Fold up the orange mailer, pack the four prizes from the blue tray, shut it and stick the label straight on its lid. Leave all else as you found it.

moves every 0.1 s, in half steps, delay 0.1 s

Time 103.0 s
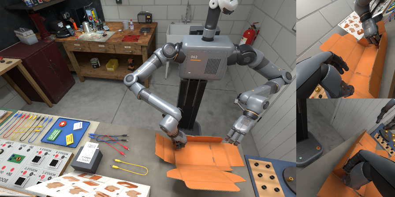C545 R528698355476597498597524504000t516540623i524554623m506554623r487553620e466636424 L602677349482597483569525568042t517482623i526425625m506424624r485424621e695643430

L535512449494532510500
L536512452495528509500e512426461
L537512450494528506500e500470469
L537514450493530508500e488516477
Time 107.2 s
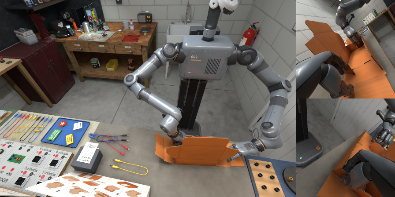C545 R528698355476597498597524504000t516540623i524554623m506554623r487553620e466636424 L599700337458590490588543521037t517478623i526425625m506426624r485426621e688647416

L453502516505490484500t503473490i499516495m500510497r500504500
L456500504505492484500t502484494i499511497m500508499r501506500
L457502497506492483500t501490496i499508498m500507499
L455502496506490483500t500496499i499506499m500505500r500505500
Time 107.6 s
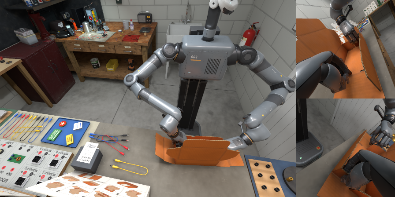C545 R528698355476597498597524504000t516540623i524553623m506554623r487553620e466636424 L590700341469595490590532529000t519451615i525441621m506437621r486432621e688644412

L450504486506486483500t500501502i500503500m500502501
L444508476506484483500t499507504i500500501m500499502
L446508470506486487500t499513505i500497502m500497502
L454506468502490492500t498517506i500496502m500496502
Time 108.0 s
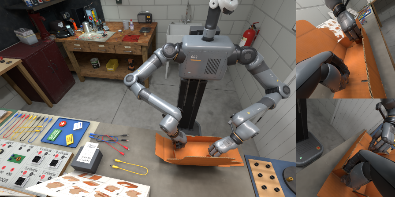C545 R528698355476597498597524504000t516540623i524553623m506554623r487553620e466636424 L580701340483598493590519539000t518453618i525441622m506441623r486437621e679650406

L474504477
L492496490500498500500t499510502i500496501m500496501r500496500
L510470506
L517440518r500496500
